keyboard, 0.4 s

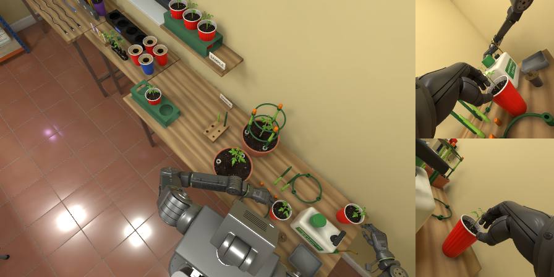R 748 1173 116, -2 82 58, -2 -58 82, 15, tips 13 25 104, 20 53 105, 5 53 105, -9 34 55, -18 33 50. L 314 1172 233, 54 83 -15, -80 56 23, 15, tips 13 -26 104, 20 -53 105, 5 -53 105, -8 -34 56, -18 -33 50. Base. Camera 2091, 2 90 44, 100 -3 0

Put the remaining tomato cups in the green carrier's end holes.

R> d1 f31 w30 L> d29 f31 s8
